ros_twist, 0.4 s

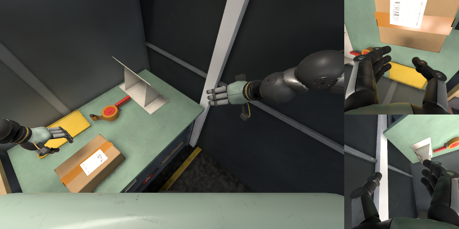R 510 -201 409, 61 25 -75, -33 94 4, 92, tips 0 -56 145, 23 54 147, 0 54 147, -23 54 146. L 362 503 242, 21 -16 -97, -75 61 -26, 47, tips 0 33 145, 23 -31 147, 0 -32 147, -23 -31 146. Base. Head 0 55. Camera 116 6 823, 58 0 -82, 0 -100 0

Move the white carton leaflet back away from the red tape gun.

right_twist: {linear: {x: 0.009, y: -0.005, z: -0.005}, angular: {x: 0.00, y: 0.00, z: 0.00}}
right_gripper: {position: 0.092}
right_thumb: {thumb_x: 0.000, thumb_y: 0.000, thumb_z: 0.000}
right_index: {index_x: 0.000, index_y: 0.000, index_z: 0.000}
right_middle: {middle_x: 0.000, middle_y: 0.000, middle_z: 0.000}
right_ring: {ring_x: 0.000, ring_y: 0.000, ring_z: 0.000}
left_twist: {linear: {x: 0.008, y: -0.004, z: -0.001}, angular: {x: 0.00, y: 0.01, z: 0.00}}
left_gripper: {position: 0.047}
left_thumb: {thumb_x: 0.000, thumb_y: 0.000, thumb_z: 0.000}
left_index: {index_x: 0.000, index_y: 0.000, index_z: 0.000}
left_middle: {middle_x: 0.000, middle_y: 0.000, middle_z: 0.000}
left_ring: {ring_x: 0.000, ring_y: 0.000, ring_z: 0.000}
cmd_vel: {linear: {x: 0.189, y: -0.085}, angular: {z: -0.197}}
head: {pan: 0.00, tilt: 0.00}
